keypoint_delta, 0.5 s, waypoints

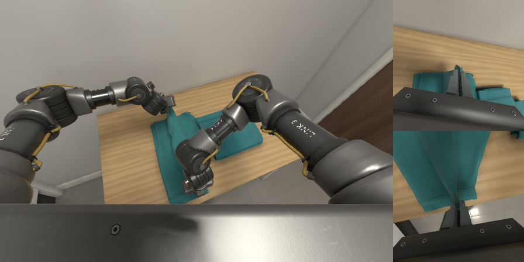R 1 684 139, -3 100 -1, 94 3 34, 8. L -147 594 533, 5 76 65, 97 -19 15, 4. Base. Head 0 58. Camera 757, 0 85 53, 100 0 0

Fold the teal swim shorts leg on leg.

R518514508469492485459500483 L566536526463511490473505486 B500500500
